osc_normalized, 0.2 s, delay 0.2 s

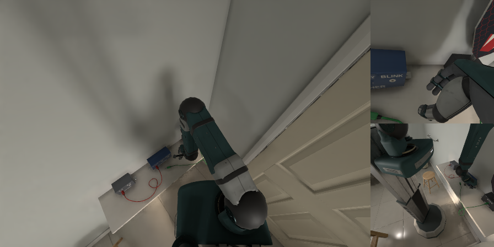R 419 217 83, -14 29 -95, 99 2 -15, 32, tips 15 23 124, 21 70 125, 4 70 125. Base. Camera 14 174 1029, 59 0 -81, 1 -100 0

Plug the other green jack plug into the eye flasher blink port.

[-0.105, 0.130, -0.017, -0.040, -0.070, 0.210, 0.33, 0.000, 0.000, 0.000, 0.000, 0.000, 0.000, 0.000, 0.000, 0.000, 0.000, 0.000, 0.000]
